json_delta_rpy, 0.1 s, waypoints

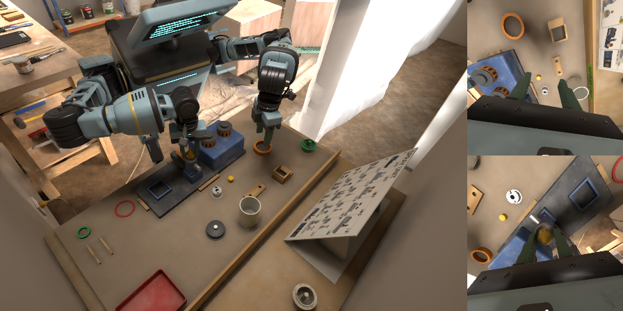R 457 -112 166, 1 0 -100, -37 -93 0, 35. L 578 98 235, 1 0 -100, 95 -31 1, 54. Base. Camera 1027 -373 835, -53 42 -74, 57 82 5

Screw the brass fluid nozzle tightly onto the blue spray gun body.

{"right": {"position": {"x": -0.2, "y": 0.9, "z": -0.1}, "rotation": {"roll": -0.1, "pitch": 0.2, "yaw": 49.1}}, "left": {"position": {"x": -0.4, "y": 0.4, "z": 0.4}, "rotation": {"roll": 0.1, "pitch": -0.1, "yaw": -0.3}}, "base": {"forward": -0.2, "left": 0.1, "turn_left": 0.0}}
